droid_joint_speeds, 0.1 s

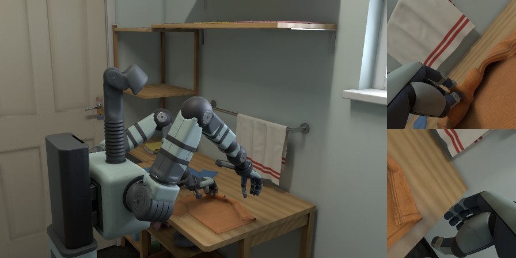R joints 160 7 13 117 11 -7 -8, 515 -157 139, 0 -1 -100, 99 15 0, 30, tips 13 18 105, 17 61 105, 4 60 105, -10 62 102. L joints 124 -5 37 119 66 49 41, 543 93 32, 50 5 -86, -86 -6 -50, 0, tips 15 -42 100, 19 -52 107, 1 -44 104, -11 -40 103. Torso joints 565. Base. Camera -419 -1104 726, 56 79 -25, 82 -58 1

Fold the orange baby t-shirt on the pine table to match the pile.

[0.00, 0.00, 0.00, 0.00, 0.00, 0.00, 0.00, 0.63, 0.000, 0.000, 0.000, 0.000, 0.000, 0.000, 0.000, 0.000, 0.000, 0.000, 0.000, 0.000, 0.03, 0.02, -0.02, 0.14, 0.09, 0.04, 0.14, 1.00, 0.000, 0.000, 0.000, 0.000, 0.000, 0.000, 0.000, 0.000, 0.000, 0.000, 0.000, 0.000, 0.000, 0.000, 0.000, 0.00]
